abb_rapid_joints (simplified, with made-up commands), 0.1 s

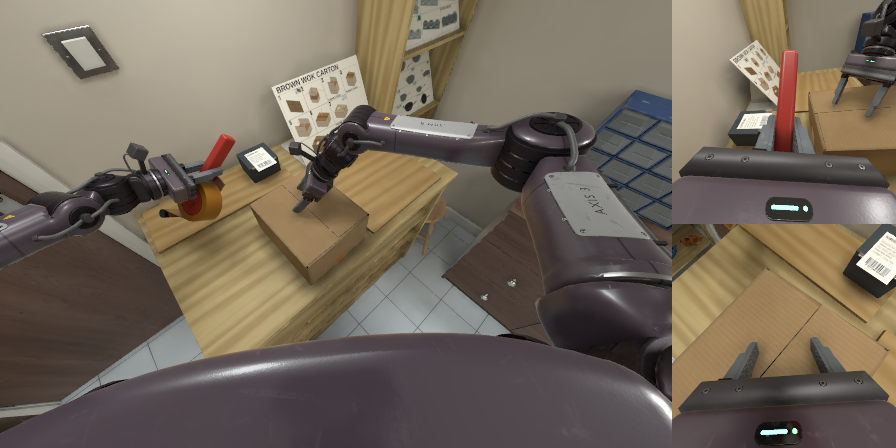R joints 88 23 -100 80 -46 13 70, 563 56 950, 9 56 -82, 99 -15 0, 75. L joints 87 78 -109 99 0 25 63, 605 266 1046, 65 -70 -30, -76 -60 -24, 22. Torso joints 753. Base. Head -6 56. Camera 125 -5 1452, 55 -6 -83, -10 -99 0
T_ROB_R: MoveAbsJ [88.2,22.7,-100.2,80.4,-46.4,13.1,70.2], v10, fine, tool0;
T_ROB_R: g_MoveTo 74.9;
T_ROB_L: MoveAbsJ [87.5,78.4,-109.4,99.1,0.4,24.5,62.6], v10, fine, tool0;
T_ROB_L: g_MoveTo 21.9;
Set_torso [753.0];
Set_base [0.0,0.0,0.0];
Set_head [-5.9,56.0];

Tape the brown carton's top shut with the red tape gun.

T_ROB_R: MoveAbsJ [87.8,22.3,-100.8,79.8,-46.4,12.8,69.7], v50, fine, tool0;
T_ROB_R: g_MoveTo 75.0;
T_ROB_L: MoveAbsJ [84.8,82.1,-107.5,105.7,7.9,25.6,65.5], v300, fine, tool0;
T_ROB_L: g_MoveTo 0.3;
Set_head [-6.0,56.0];
